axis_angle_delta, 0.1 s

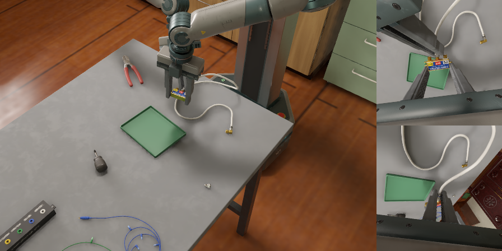R 621 174 136, 35 50 -79, -31 86 41, 10. L 670 193 141, 2 -7 -100, -34 94 -7, 54. Camera 1288 821 1020, -48 -45 -76, -69 72 0

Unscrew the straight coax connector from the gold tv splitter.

right position: -0.1 -0.1 0.0; rotation: -0.94 -0.24 0.24 2.5; gripper: 0.0
left position: 0.2 0.1 0.0; rotation: 1.00 0.07 0.03 2.1; gripper: 4.4
